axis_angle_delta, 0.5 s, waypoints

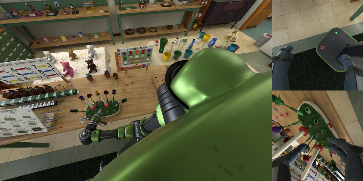R 484 17 1040, 53 -25 -81, -35 80 -48, 65, tips 0 -42 145, 12 41 147, -12 41 147. L 159 229 707, 30 -34 -89, -78 -62 -3, 126, tips 0 75 145, 12 -74 147, -12 -74 147. Base. Head -42 57. Camera 99 -60 1811, 40 -35 -85, -67 -75 0

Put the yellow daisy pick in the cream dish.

right position: -5.8 -20.1 0.4; rotation: 0.41 0.02 -0.91 26.7; gripper: 6.6; thumb: 0.0 -0.1 0.0; index: 0.0 0.1 0.0; middle: 0.0 0.0 0.0
left position: 0.0 0.0 0.0
base: 0.0 0.0 0.0
